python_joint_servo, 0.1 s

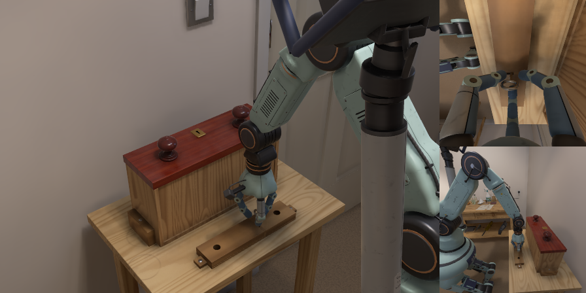R joints -2 25 118 0 27 32, 399 12 775, 0 0 -100, 86 -50 0, 26, tips 0 -21 147, 18 10 147, -19 10 147. Torso joints 193. Base. Camera -321 671 1673, 65 -49 -58, -61 -79 -1
arm.servo_j([-0.028, 0.441, 2.054, -0.008, 0.466, 0.560])
arm.gripper.move(0.026)
arm.move_thumb(0.000, -0.021, 0.147)
arm.move_index(0.018, 0.010, 0.147)
arm.move_middle(-0.019, 0.010, 0.147)
torso.move(0.193)
base.move(0.000, 0.000, 0.000)

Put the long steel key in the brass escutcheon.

arm.servo_j([-0.028, 0.464, 2.054, -0.009, 0.441, 0.560])
arm.gripper.move(0.018)
arm.move_thumb(0.000, -0.018, 0.147)
arm.move_index(0.015, 0.008, 0.147)
arm.move_middle(-0.015, 0.009, 0.147)
